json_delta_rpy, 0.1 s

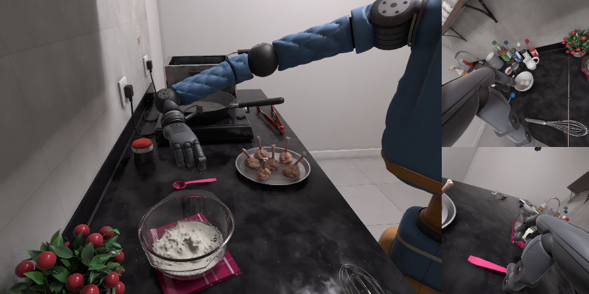R 455 -534 50, 14 34 -93, 45 81 36, 27, tips 17 16 108, 27 76 109, 6 43 74, -13 40 66. L 520 -58 368, 0 0 -100, -100 0 0, 96, tips 17 13 122, 29 -106 123, 6 -107 125, -18 -107 121. Camera 852 -101 429, -67 -58 -46, -65 76 -1

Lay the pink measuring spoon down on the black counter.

{"right": {"position": {"x": -2.9, "y": 1.1, "z": 15.6}, "rotation": {"roll": -2.5, "pitch": 0.5, "yaw": 0.0}, "grip": 0.29}}
